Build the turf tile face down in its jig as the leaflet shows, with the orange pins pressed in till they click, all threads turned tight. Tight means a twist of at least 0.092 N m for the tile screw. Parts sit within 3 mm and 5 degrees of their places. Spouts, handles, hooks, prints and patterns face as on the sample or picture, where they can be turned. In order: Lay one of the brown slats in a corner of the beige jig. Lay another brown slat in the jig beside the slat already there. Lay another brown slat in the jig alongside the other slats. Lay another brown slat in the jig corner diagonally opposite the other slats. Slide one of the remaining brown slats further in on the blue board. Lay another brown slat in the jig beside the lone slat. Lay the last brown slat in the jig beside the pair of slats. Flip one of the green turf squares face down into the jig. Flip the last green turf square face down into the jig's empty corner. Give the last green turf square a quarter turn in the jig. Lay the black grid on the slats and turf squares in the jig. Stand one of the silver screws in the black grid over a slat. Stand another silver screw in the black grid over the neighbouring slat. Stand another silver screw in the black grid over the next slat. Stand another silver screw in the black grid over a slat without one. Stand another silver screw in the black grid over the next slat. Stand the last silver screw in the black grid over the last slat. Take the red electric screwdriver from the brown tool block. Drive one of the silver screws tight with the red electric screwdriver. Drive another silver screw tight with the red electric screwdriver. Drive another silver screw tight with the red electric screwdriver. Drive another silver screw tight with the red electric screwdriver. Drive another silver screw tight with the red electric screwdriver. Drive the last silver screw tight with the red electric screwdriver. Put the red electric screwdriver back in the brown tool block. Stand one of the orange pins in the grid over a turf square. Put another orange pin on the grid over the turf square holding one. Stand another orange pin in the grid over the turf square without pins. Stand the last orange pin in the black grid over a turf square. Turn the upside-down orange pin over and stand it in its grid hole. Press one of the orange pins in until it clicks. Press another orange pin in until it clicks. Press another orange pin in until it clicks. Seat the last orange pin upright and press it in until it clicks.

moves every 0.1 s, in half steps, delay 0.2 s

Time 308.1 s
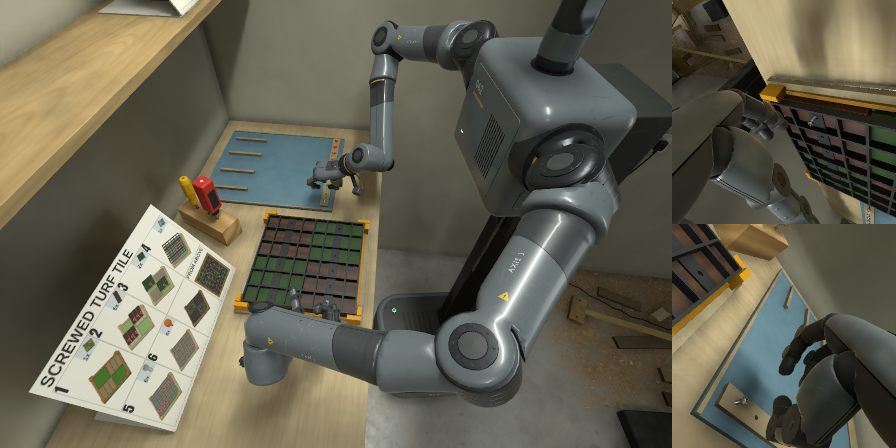C551 R492697448492595531402487513010t517527608i526565609m506544574r487541566e539606505 L487682341498524597423438514094t517508623i529399625m506397625r487460567e545605283

Rt500467511i502531509
Rt501473503i502523501
hold
Rt500494498
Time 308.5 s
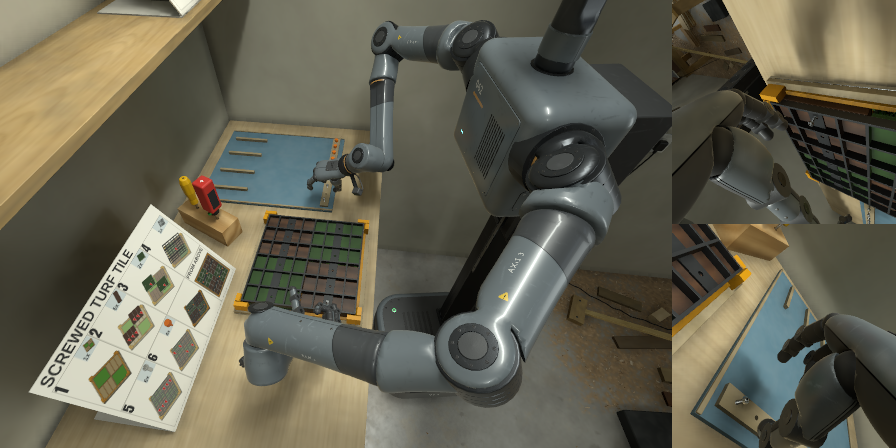C551 R492697448492595531402487513050t516503623i528595625m506544574r487541566e539606505 L487682341498524597423438514094t517508623i529399625m506397625r487460567e545605283

hold
hold
Rt500499500
Rt500502501
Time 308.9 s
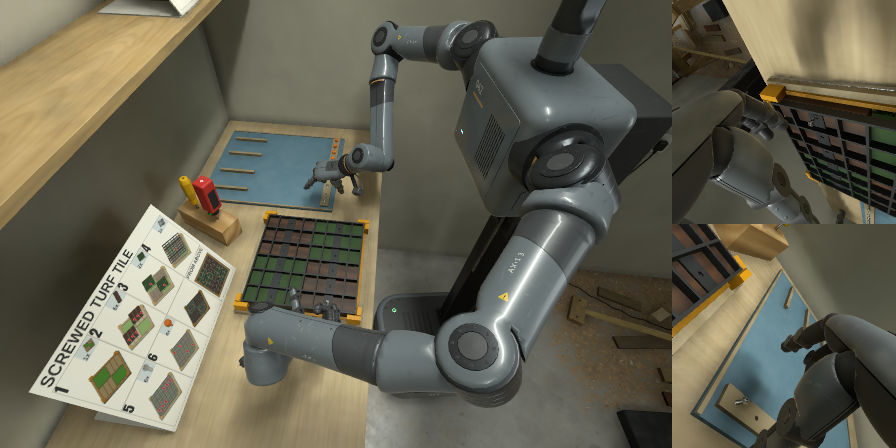C551 R492697448491595531402487513070t517488622i529605624m506544574r487541566e539606505 L487682341498524597423438514094t517508623i529399625m506397625r487460567e545605283

R500508500t500513502i499494501
R500520500t500511502i499489501
R500528500t500510501i499488501
R500530500t500509500i499488500
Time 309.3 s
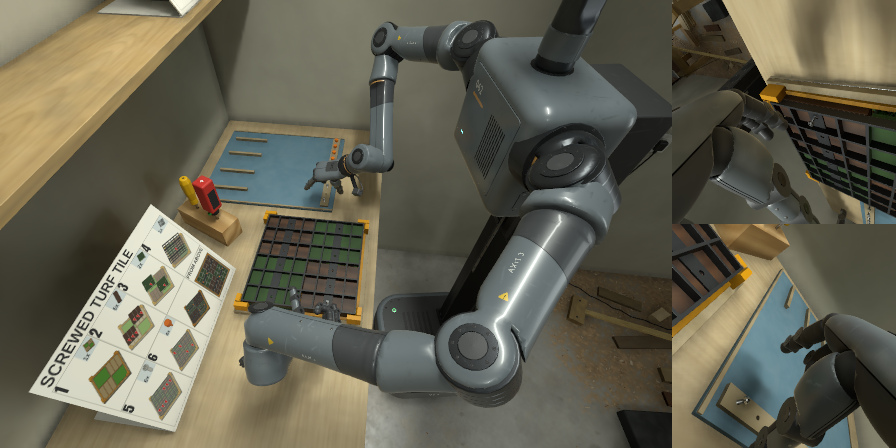C551 R492699448492595531402487513062t517494624i529601625m506544574r487541566e539607505 L487682341498524597423438514094t517508623i529399625m506397625r487460567e545605283

R503522499t500510500i499489500
R502510501t500510500i499489500
Rt500511500i499489500
Rt500510500i499489500
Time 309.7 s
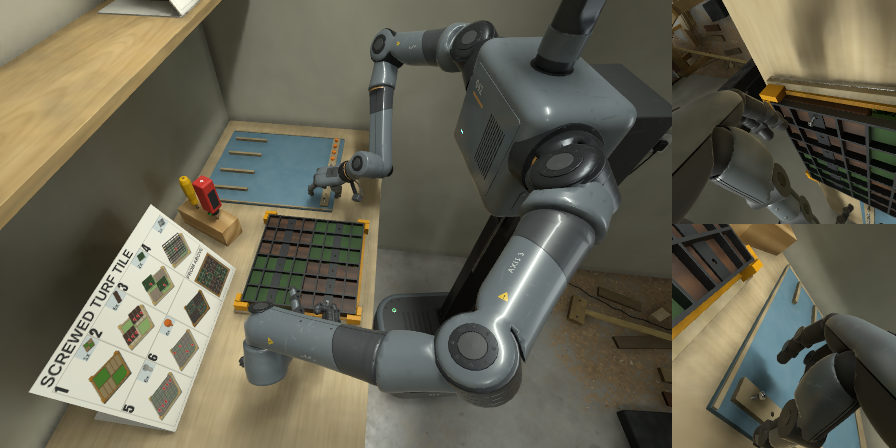C551 R492704448492595531402487513042t517506624i527586625m506544574r487541566e538610504 L487682341498524597423438514094t517508623i529399625m506397625r487460567e545605283

Rt500509500i499488500
Rt500507500i499487500
Rt500507500i500494500
Rt500509500i499493500
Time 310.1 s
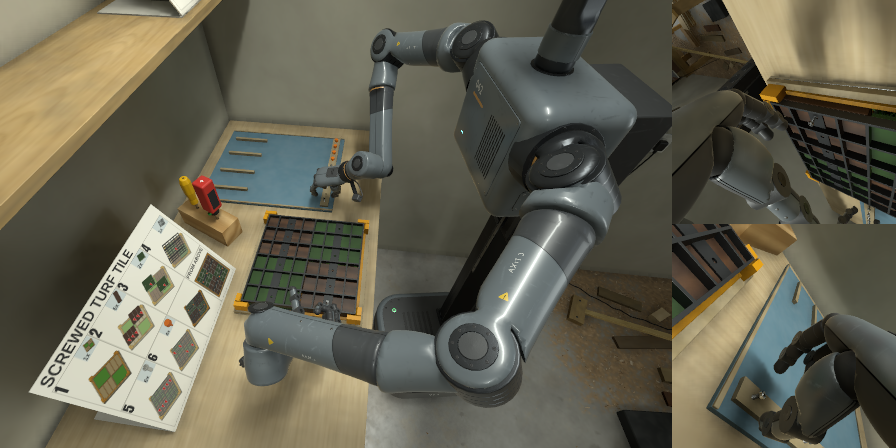C551 R492704448491595531402487513024t517517624i526572625m506544574r487541566e538610504 L487682341498524597423438514094t517508623i529399625m506397625r487460567e545605283

Rt500501499i500497499
Rt500504499i499492498m500500499r500500499
Rt500503500i500499500m500500501r500500501
Rt500504500
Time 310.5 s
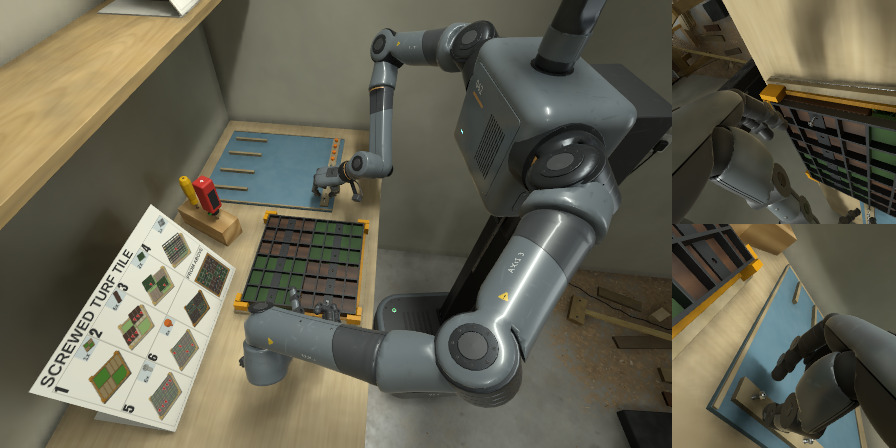C551 R492704448491595531402487513014t517524624i525564625m506544574r487541566e538610504 L487682341498524597423438514094t517508623i529399625m506397625r487460567e545605283

Rt500504500m500500501r500500501
Ri500498499
Rt500502500i500500499
Ri500501500
Ri500502501
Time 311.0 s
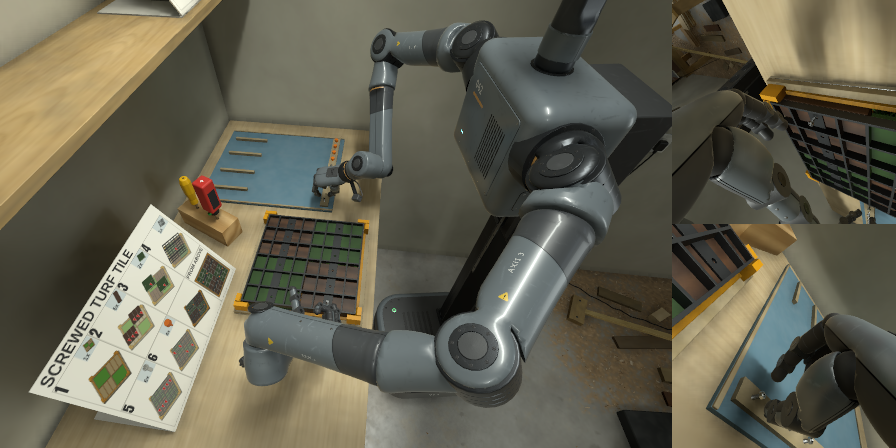C551 R492704448491595531402487513008t517528623i525562625m506544575r487541567e538610504 L487682341498524597423438514094t517508623i529399625m506397625r487460567e545605283

hold
R499504502
R498512503
R497518505
R500520504
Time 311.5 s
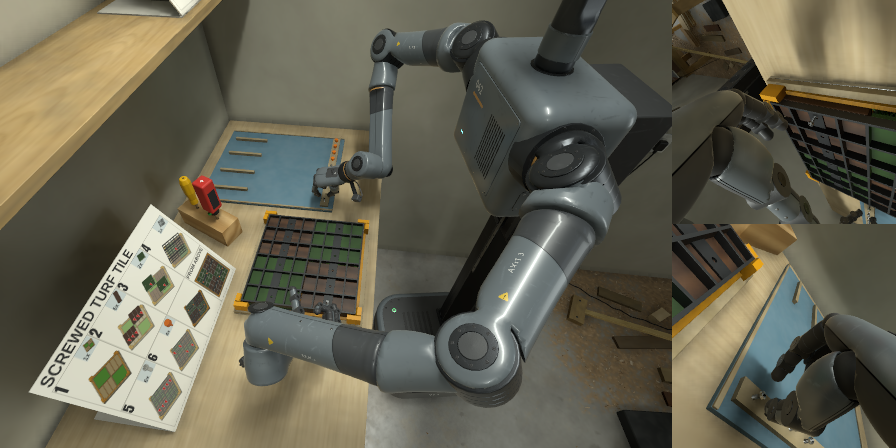C551 R492705449491595531402487513008t517529624i525564625m506544575r487541567e538610504 L487682341498524597423438514094t517508623i529399625m506397625r487460567e545605283

R501518503e495504493
R500516500
R498510499
hold
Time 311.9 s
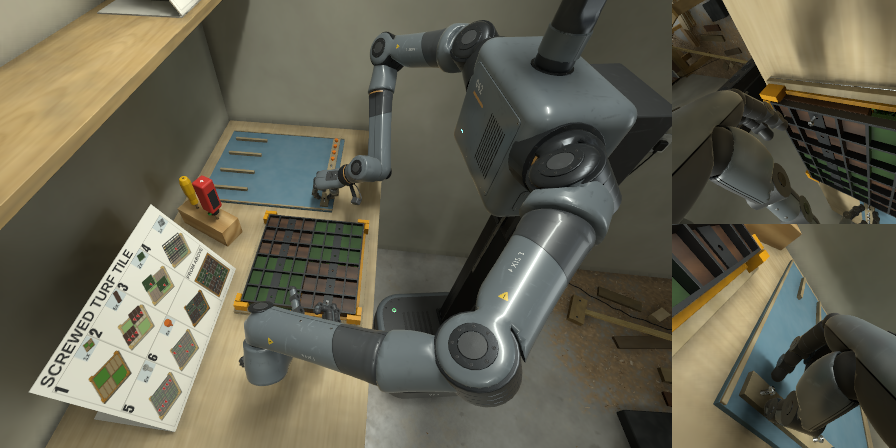C551 R492709449491595531402487513008t517529624i525564625m506544575r487541567e538612503 L487682341498524597423438514094t517508623i529399625m506397625r487460567e545605283

hold
hold
hold
hold
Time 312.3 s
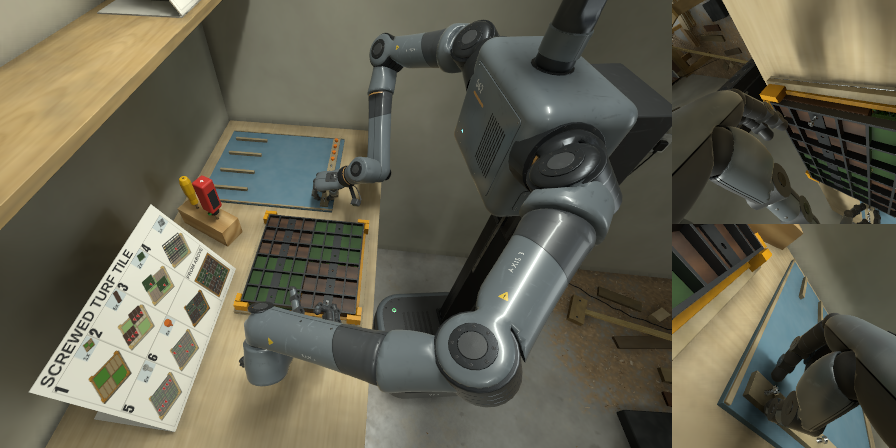C551 R492710449491595531402487513008t517529624i525564625m506544575r487541567e538612502 L487682341498524597423438514094t517508623i529399625m506397625r487460567e545605283

Rt500501500
hold
hold
hold
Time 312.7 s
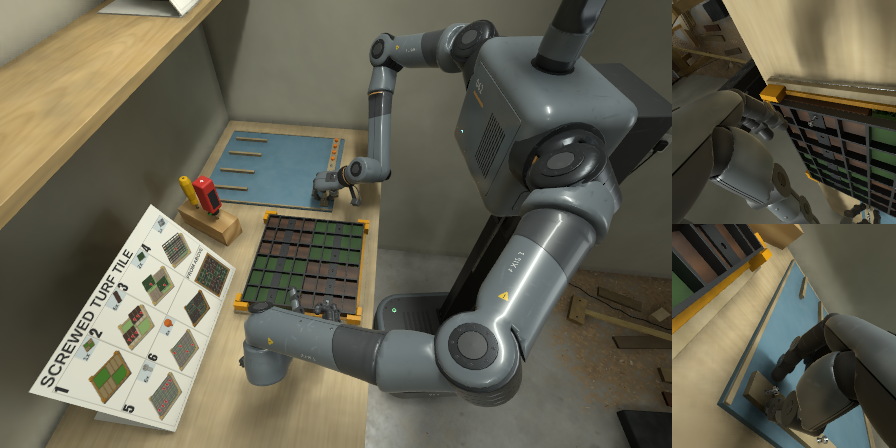C551 R492710449491595531402487513008t517529624i525564625m506544575r487541567e538612502 L487682341498524597423438514094t517508623i529399625m506397625r487460567e545605283

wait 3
Rt500504500i500494500
Rt500505500
Rt500499500i499494500
Rt500499500i499493500
R499500502i499494500
Rt500501500i499494499
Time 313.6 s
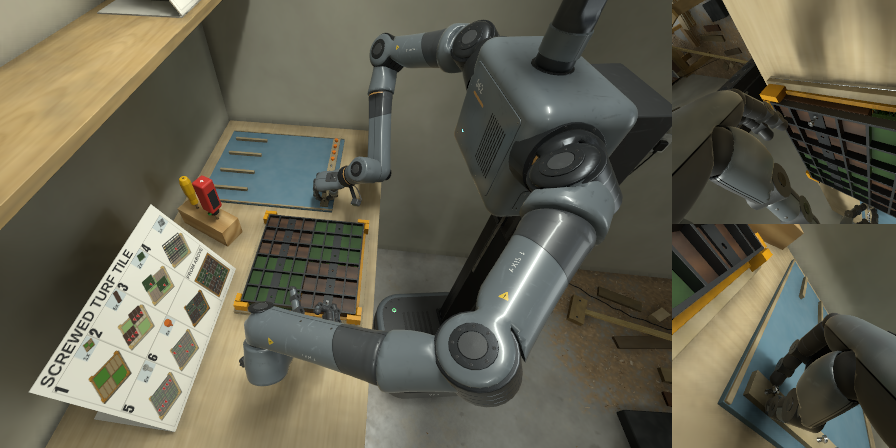C551 R492709449492595531402487513003t517531624i524558625m506544575r487541567e538612502 L487682341498524597423438514094t517508623i529399625m506397625r487460567e545605283

Rt501505499i500496498m500500498r500500498
Ri500497498m500500497r500500497
hold
Rt500505499m500500498r500500498
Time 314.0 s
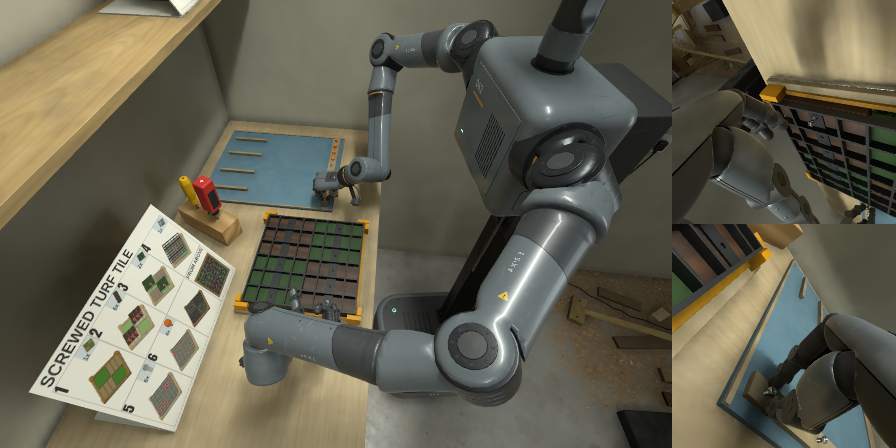C551 R492709449491595531402487513002t517530624i524553625m506544575r487541567e538612502 L487682341498524597423438514094t517508623i529399625m506397625r487460567e545605283

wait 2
R502498497
R503498495
R504498493
R505498491
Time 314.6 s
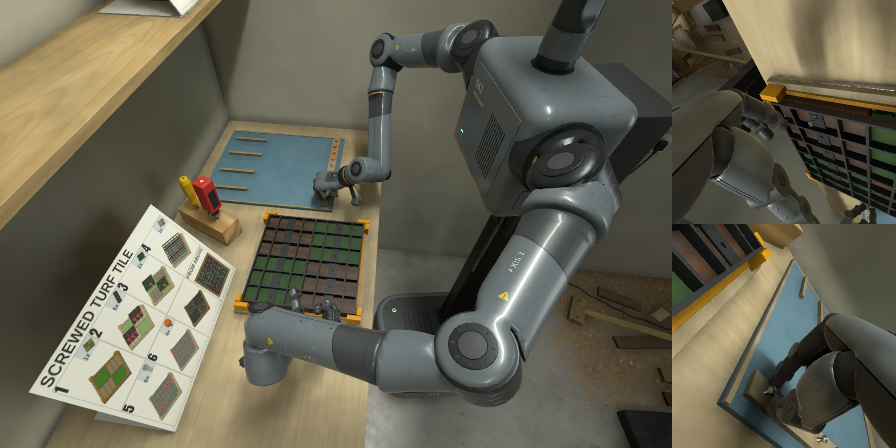C551 R492709449492595531402487513001t517531624i524555625m506544572r487541564e538612502 L487682341498524597423438514094t517508623i529399625m506397625r487460567e545605283

hold
Rm500500499r500500499
hold
hold
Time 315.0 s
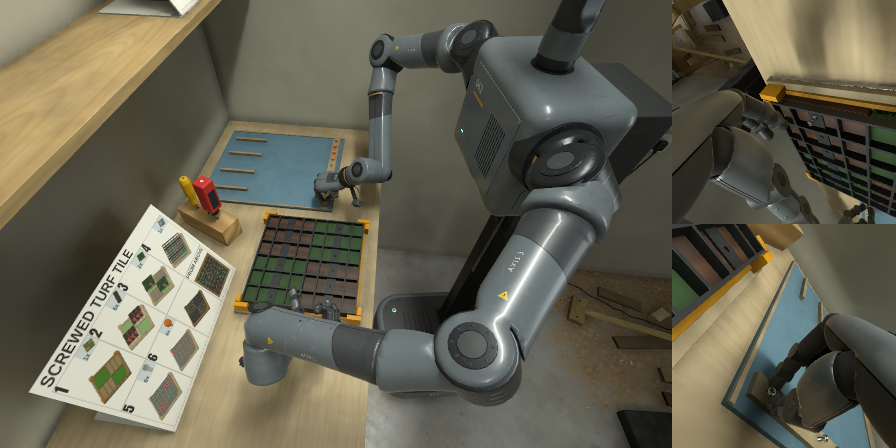C551 R492709448491595531402487513000t516534623i524553624m506544572r487541564e538613502 L487682341498524597423438514094t517508623i529399625m506397625r487460567e545605283

R501500498t501501500i500499500
Rt500499500i500501500m500500501r500500501
hold
Rt500498500i500501500
Rt500497500i500502500
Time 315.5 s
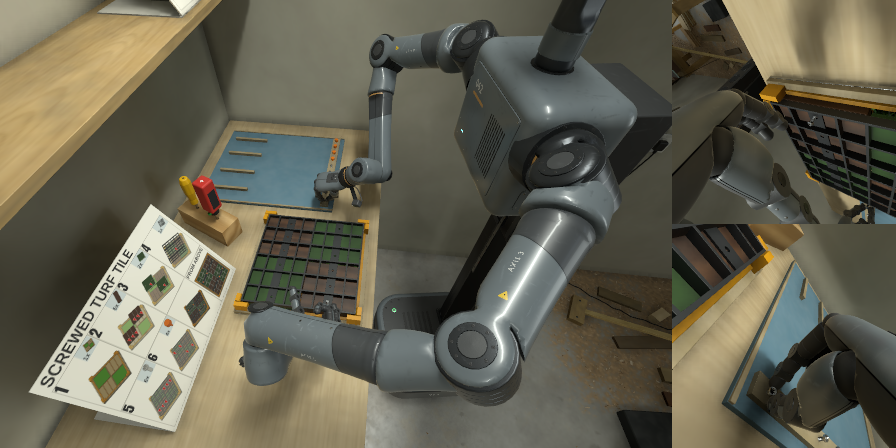C551 R492709448491595531402487513000t516534623i524554625m506544571r487541563e538613502 L487682341498524597423438514094t517508623i529399625m506397625r487460567e545605283

Rt500497500i500503500
Rt501496500i501508500m500500501r500500501
Rt501498500m500500502r500500502
Rt501500500m500500502r500500502
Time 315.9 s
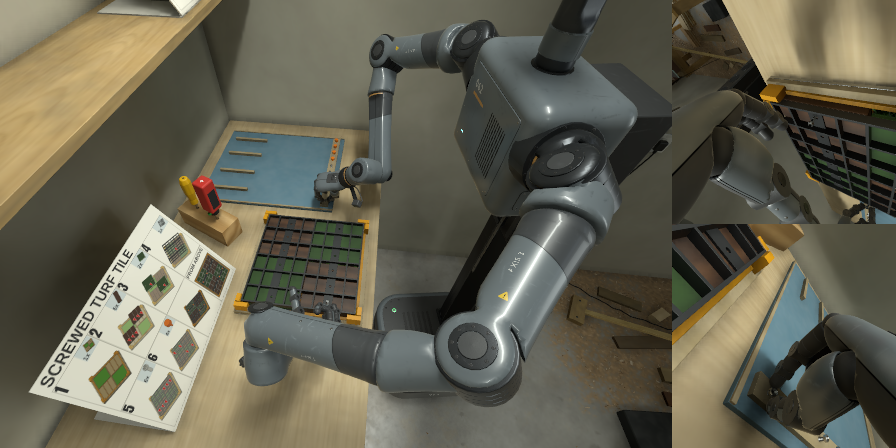C551 R492709448491595531402487513003t516531623i524556625m506544572r487541564e538613502 L487682341498524597423438514094t517508623i529399625m506397625r487460567e545605283

Rm500500502r500500502
hold
hold
R500500500
hold
